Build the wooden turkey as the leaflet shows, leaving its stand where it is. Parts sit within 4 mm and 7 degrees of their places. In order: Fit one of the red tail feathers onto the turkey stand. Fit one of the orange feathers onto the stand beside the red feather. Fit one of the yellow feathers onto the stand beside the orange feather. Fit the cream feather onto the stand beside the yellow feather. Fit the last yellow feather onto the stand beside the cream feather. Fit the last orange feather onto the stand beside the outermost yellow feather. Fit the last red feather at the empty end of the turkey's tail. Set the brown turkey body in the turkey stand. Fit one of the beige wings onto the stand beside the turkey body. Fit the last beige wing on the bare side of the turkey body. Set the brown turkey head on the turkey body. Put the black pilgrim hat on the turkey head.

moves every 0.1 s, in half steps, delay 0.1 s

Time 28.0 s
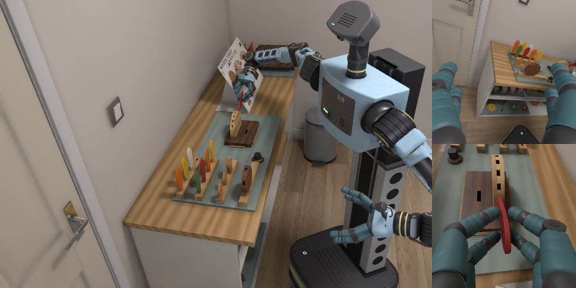C535 R509741690466560427407491535012t519486631i519514631m481514631r481486631e578685679 L567696440416523550541466585112t519566631i519434631m481434631r481566631e658716466

R514466537503500499500r500497500
R518450542508502498500m500501500
R518432521511502498500
R516420486514502497500
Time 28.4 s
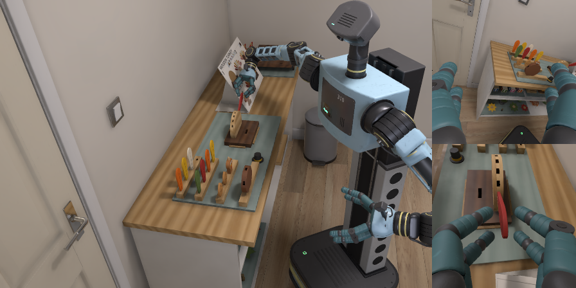C535 R510736696466561428407490536025t519479631i519521631m481521631r481479631e577683679 L567696441416523550541466585112t519566631i519434631m481434631r481566631e658716466

R507416440520502498500
R497416404524502499500
R487428375529502499500
R479442361530502498500
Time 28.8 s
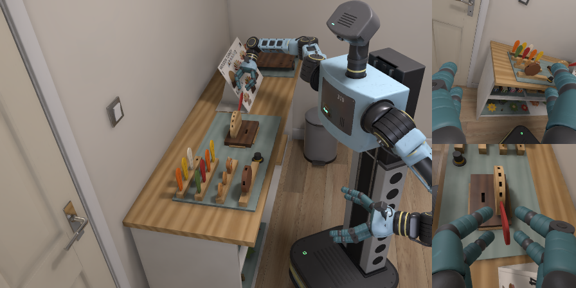C535 R512724690466569435407488536026t519479631i519521631m481521631r481479631e590678679 L567696441416523550541466585112t519566631i519434631m481434631r481566631e658716466

R469462355533502497500
R460478354533502497500
R451494353534502498500e491474504
R445506356534502498500
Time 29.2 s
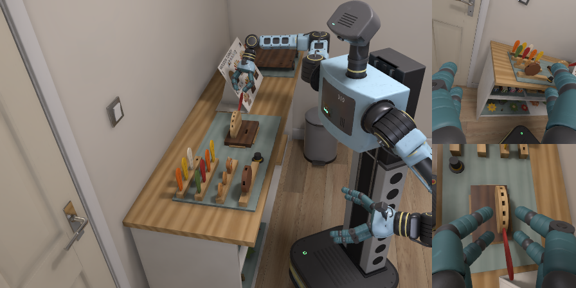C535 R507717669467580450408484534026t519479631i519521631m481521631r481479631e599672677 L567696440416523550541466585112t519566631i519434631m481434631r481566631e658716466

R439516357535502496500
R435524359537504498500
R432530362537504498500
R431532363536504499500
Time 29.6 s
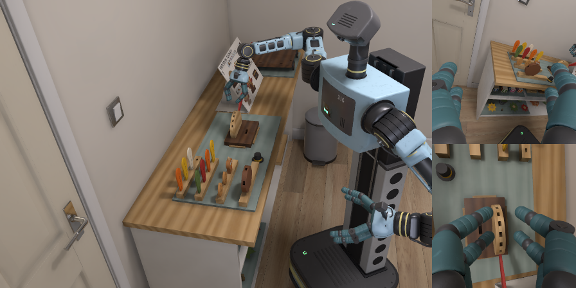C535 R498719647469590469408479532026t519479631i519521631m481521631r481479631e590668679 L567696440416523550541466585112t519566631i519434631m481434631r481566631e658716466

R429530362534502498500
R430526361534502498500
R433522360534504498500
R434516358533504500500
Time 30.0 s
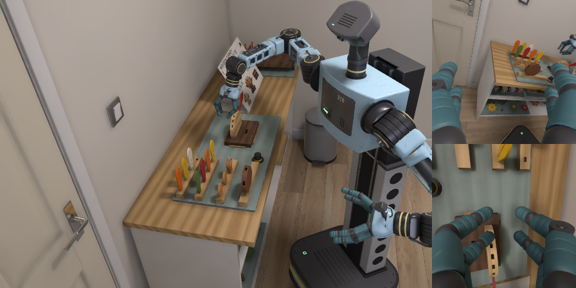C535 R487724626471595489407475528026t519479631i519521631m481521631r481479631e564668678 L567696440416523550541466585112t519566631i519434631m481434631r481566631e658716466

R437516358532504499500e326544394
R438516359531502500500e342534376
R443522362529502499500
R448526370525502502500
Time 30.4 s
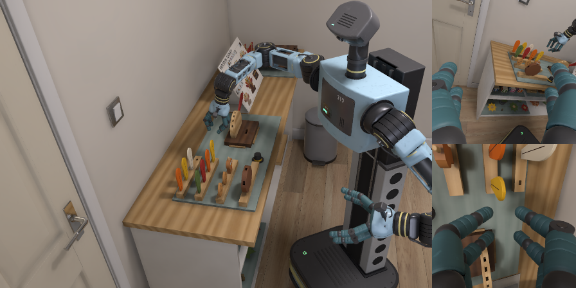C535 R476727604473596506407472525026t519479631i519521631m481521631r481479631e535676663 L567697440416523550541466585112t519566631i519434631m481434631r481566631e658716466

R458530390519502500500
R470530417513500501500
R485522450
hold
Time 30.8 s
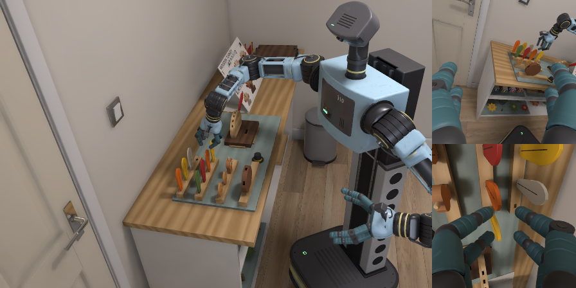C535 R468732586474595518408470523026t519479631i519521631m481521631r481479631e520679643 L567697440416523550541465585112t519566631i519434631m481434631r481566631e658716466

hold
hold
R502500501500500500500
hold
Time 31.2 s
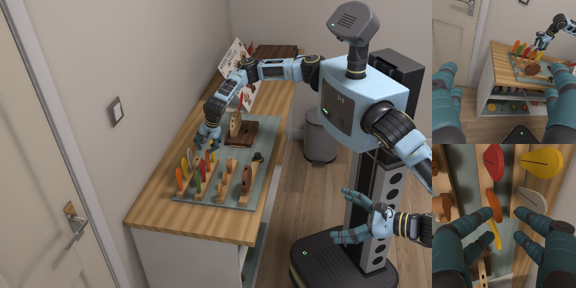C535 R467733583473594520408469522026t519479631i519521631m481521631r481479631e518680639 L567697440416523550541466585112t519566631i519434631m481434631r481566631e658716466

R502510501t500504500i500495500m500495500r500504500
R501530503
R501550503t500504500i500495500m500495500
R501562503t500504500i500495500m500495500r500504500
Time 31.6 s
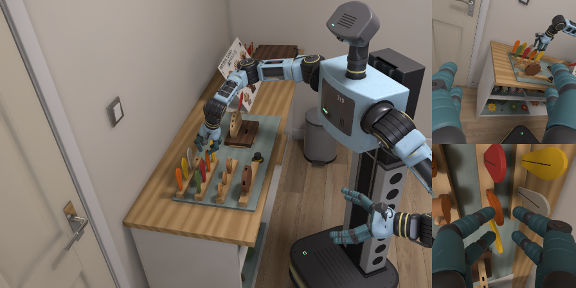C535 R467736583473594520408469522019t519483631i519518631m481517631r481482631e518681639 L567697440416523550541466585112t519566631i519434631m481434631r481566631e658716466

R501558503t500504500i500495500m500495500r500504500
R501542503t500504500i500495500m500495500
R503526502t500504500i500495500m500495500r500504500
Rt500504500i500495500m500495500r500504500
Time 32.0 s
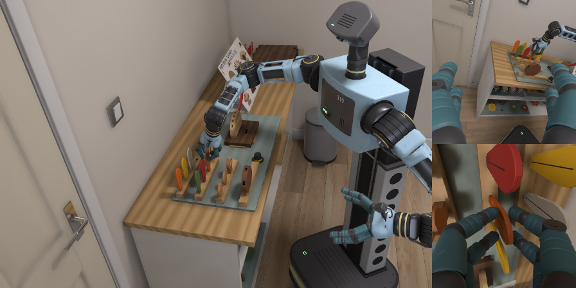C535 R467745583473594520408469522009t519487631i519513631m481512631r481486631e518684639 L567697440416523550541466585112t519566631i519434631m481434631r481566631e658716466

Rt500504500i500495500m500495500
Rt500504501i500494500m500495500r500504501
Rt500501500i500497499m500498499r500501500
Rt500504498i500492496m500493496r500506497
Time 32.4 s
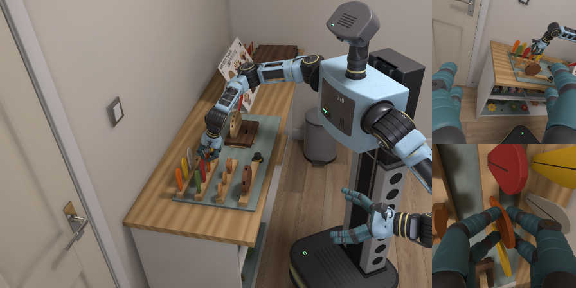C535 R467746583473594520408469522003t519490632i519510632m481509632r481488631e519685639 L567697440416523550541466585112t519566631i519434631m481434631r481566631e658716466

Rt500507495i500486492m500487493r500512494
Rt500510495i500484491m500485492r500515493
Rt500509496i500485492m500486493r500514494
Ri500486493r500513494
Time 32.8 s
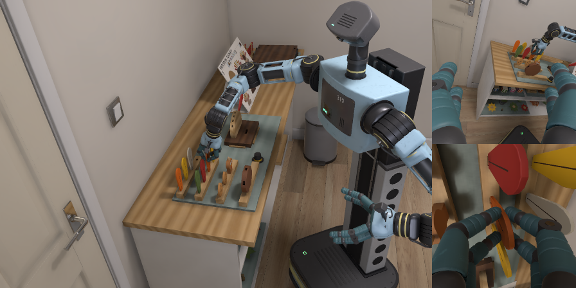C535 R467746583473594520408469522001t519490630i519508631m481508630r481490630e519685639 L567697440416523550541466585112t519566631i519434631m481434631r481566631e658716466

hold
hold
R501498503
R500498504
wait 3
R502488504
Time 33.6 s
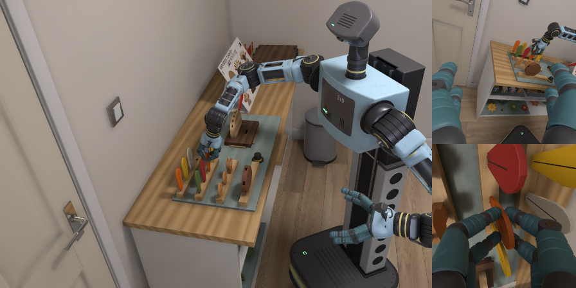C535 R467746583473594520407469522001t519490630i519508631m481508631r481490630e519685639 L567697440416523550541466585112t519566631i519434631m481434631r481566631e658716466

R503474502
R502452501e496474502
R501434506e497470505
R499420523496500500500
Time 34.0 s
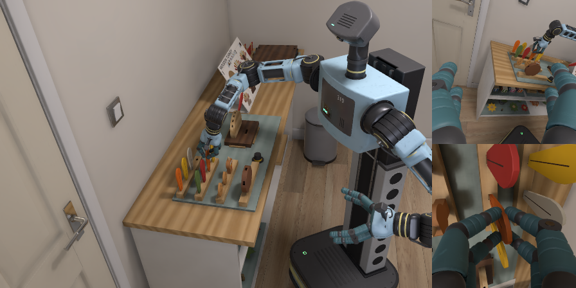C535 R467741583473594520408469522001t519491630i519508631m481508631r481490630e519684639 L567697440416523550541466585112t519566631i519434631m481434631r481566631e658716466

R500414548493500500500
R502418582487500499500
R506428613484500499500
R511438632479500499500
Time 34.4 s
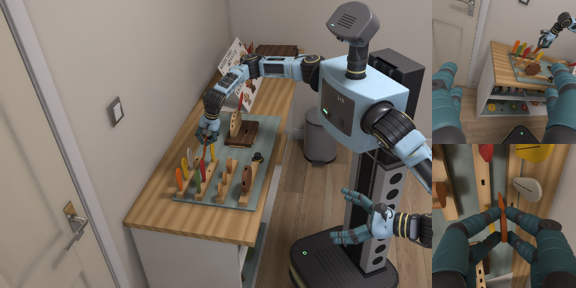C535 R467728591473595515407470523001t519491630i519508630m481507630r481490630e521678646 L567697440416523550541465584112t519566631i519434631m481434631r481566631e658716466

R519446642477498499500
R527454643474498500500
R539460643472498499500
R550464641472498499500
